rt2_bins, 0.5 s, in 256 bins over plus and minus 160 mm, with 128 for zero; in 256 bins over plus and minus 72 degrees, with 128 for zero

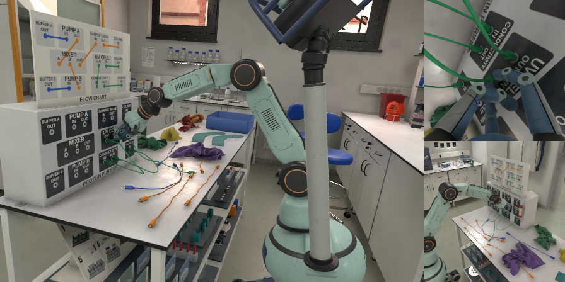R 676 -18 152, 70 4 -71, 71 5 70, 19, tips 0 29 102, 12 -1 142, -11 -5 140. Base. Camera 10 928 455, 27 -93 -25, -95 -29 8

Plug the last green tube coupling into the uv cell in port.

0 127 128 128 128 128 128 247 128 128 128 128 128 128 128 128 128 128 128 128
